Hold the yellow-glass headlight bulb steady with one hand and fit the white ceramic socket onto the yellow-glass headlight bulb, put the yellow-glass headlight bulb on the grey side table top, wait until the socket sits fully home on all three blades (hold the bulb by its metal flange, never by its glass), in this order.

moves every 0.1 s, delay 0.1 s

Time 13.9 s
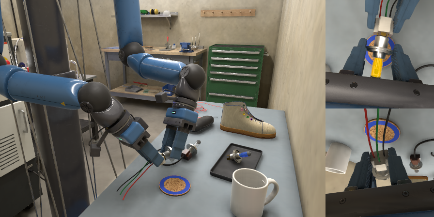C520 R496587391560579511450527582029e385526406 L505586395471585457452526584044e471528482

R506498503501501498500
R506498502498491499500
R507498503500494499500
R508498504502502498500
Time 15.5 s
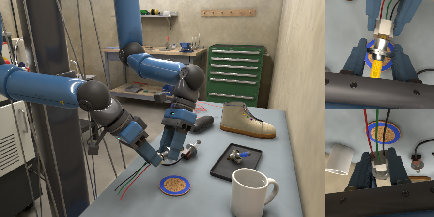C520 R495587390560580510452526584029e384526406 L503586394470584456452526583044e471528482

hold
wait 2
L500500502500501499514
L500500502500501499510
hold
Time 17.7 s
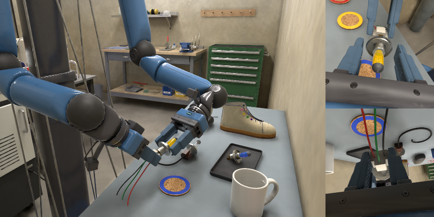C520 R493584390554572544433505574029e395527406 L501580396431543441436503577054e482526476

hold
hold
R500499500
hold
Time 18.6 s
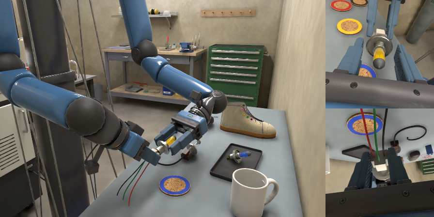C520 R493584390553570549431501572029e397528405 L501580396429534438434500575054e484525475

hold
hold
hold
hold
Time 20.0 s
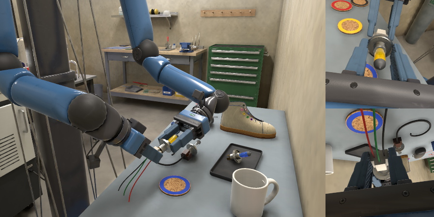C520 R495583391554570547435500576030e396528405 L502579397429534438434500575040e484525475

R506497504504507500500
R505497505502501499500
R505496505499491496500
R505496505501498497500
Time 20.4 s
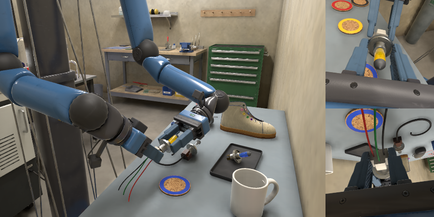C520 R495583391554570547435500576029e396528405 L502579397429534438434500575040e484525475

R506497505504508500500
R505497505503505500500
R505496505501497498500
R505496505501495497500
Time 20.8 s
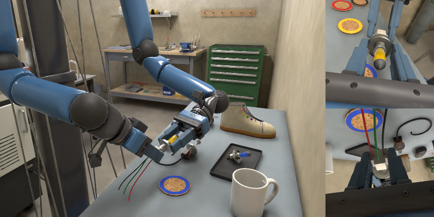C520 R496583392555569546437499577029e396527405 L502579397429534438434500575040e484525475

hold
hold
hold
R505496506500496497500
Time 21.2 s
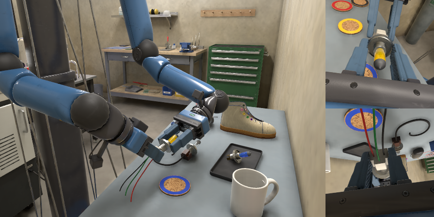C520 R496582392554569548434500575029e397528405 L502579397429534438434500575040e484525475

R506496506500494497500
R507496506502501499500
R507496505504509500500
R506496506503501498500
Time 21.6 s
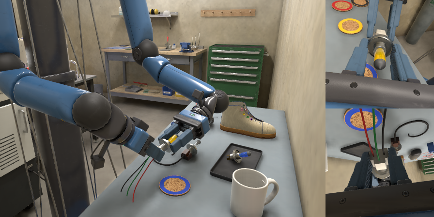C520 R496582392553570548433501574030e397528404 L502579397429534438434500575040e484525475

R505496506500491496500
R506496505501498497500
R506496505504508500500
R505496505503504499500
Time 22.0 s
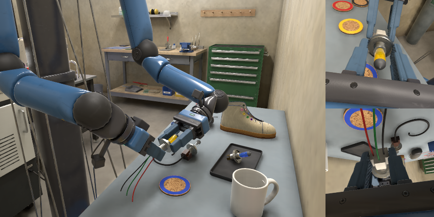C520 R497582392554569548433501574030e397528404 L502579397430534437434500575040e484525476

R505496505501497497500
hold
L495502497
R501499501501499499500
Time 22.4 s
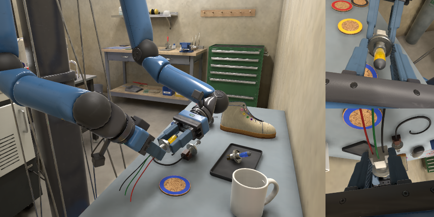C520 R497582393555569548434500575029e397528405 L502579397429534438434500575040e484525475

R498501498
R495503496
R494504495500500500500
R494503495499500501500
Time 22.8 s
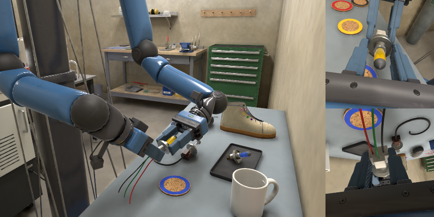C520 R496582392555568549434500575030e397528405 L501580396430534438434500575040e484525475

R495503496
hold
hold
R501499501
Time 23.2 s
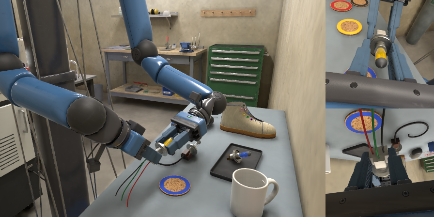C520 R494584391554569548433500574030e397528405 L500580396429534438434500575030e484525475

R502498502
hold
hold
L500500500500500500503
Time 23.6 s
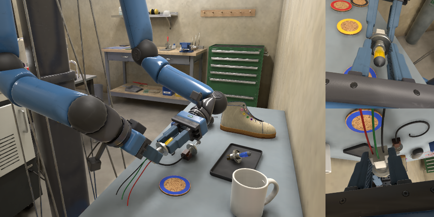C520 R495583391554569548434500575030e397528405 L501580396429534438434500575030e484525475

L499500500500500500530
R495506500499498501500 L494504500503497496500
R489513499499495501500 L487510499508494492500
R485516499499493501500 L483512499510493490500
R485516499498493502500 L483512499510493490500
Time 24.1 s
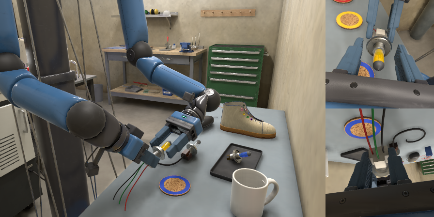C520 R492587391551570550430500571030e397528405 L497583396436544437430499571060e478527479

R485516498498493502500 L483513499511493490500
R486517498498493502500 L483513499511493490500
R487517499498493502500 L485512498511493491500
R488517499499494502500 L486512498511493491500
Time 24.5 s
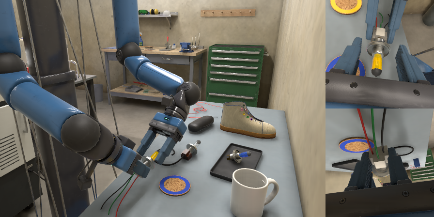C520 R485595390544573553423500563030e398528404 L489588396451563440423500563060e468528487

R492517499499496501500 L489512497512495491500
R496516499499498500500 L493511497513498491500
R498514500 L496509496513499490500
R500511500 L497507496513500490500
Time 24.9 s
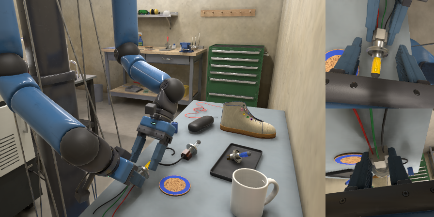C520 R482602390540574555419500559030e400528403 L485594394465580451419499558060e466528489

R500508500 L498503496514500490500
R500506500 L498500495513500490500
R500503500 L498499497509500494500
hold
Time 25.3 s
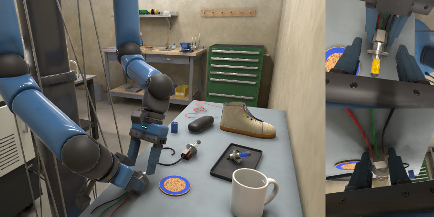C520 R482606390540574554419500559030e402528402 L484595392478592468419500558060e468528485

hold
hold
R500500500
R500500500500500500516
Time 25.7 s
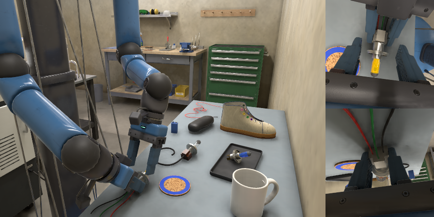C520 R482606390540574554419500559030e402528402 L484595392478593470419500558060e468528484

hold
hold
hold
R499497498 L500497501
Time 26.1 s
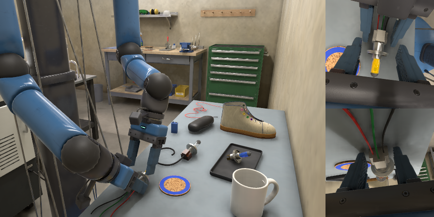C520 R482606390540574554419500559046e402528402 L484595392478593470419500558060e468528484

R496489495 L501490502
R493481491 L501484503
R492476490 L501482503
R492472489 L502482503
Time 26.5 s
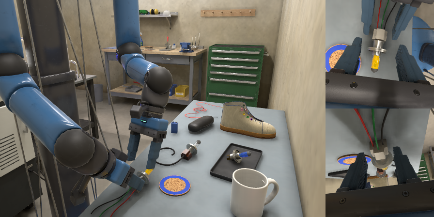C520 R481601387540574554419500559046e400528403 L484591393478593469419500558060e468528485

R491470488 L502482503
R493474490 L502485502
R497486495 L501492501
hold
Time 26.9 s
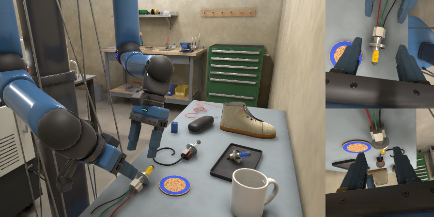C520 R477588382540574554419500559046e398528406 L485583394478593469419500558060e468528486

hold
R500500500
hold
hold
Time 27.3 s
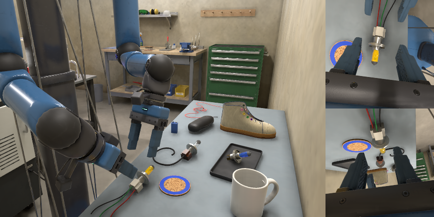C520 R477588382540574554419500559046e398528406 L485583394478593470419500558060e468528486

hold
hold
hold
hold
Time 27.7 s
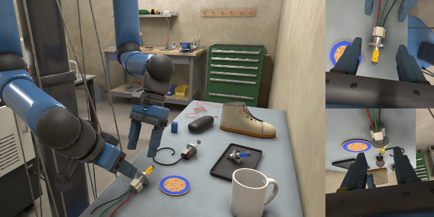C520 R477588382540574554419500559046e398528406 L485583394478593470419500558060e468528486

hold
hold
hold
hold
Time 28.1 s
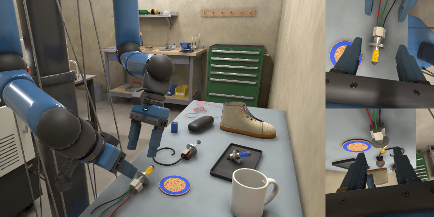C520 R477588382540574554419500559046e398528406 L485583394478593470419500558060e468528486

hold
hold
hold
hold
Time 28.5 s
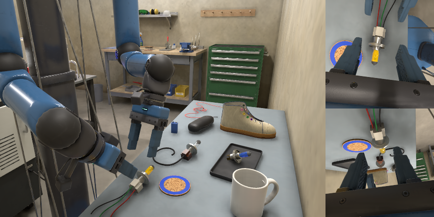C520 R477588382540574554419500559046e398528406 L485583394478593470419500558060e468528486

done
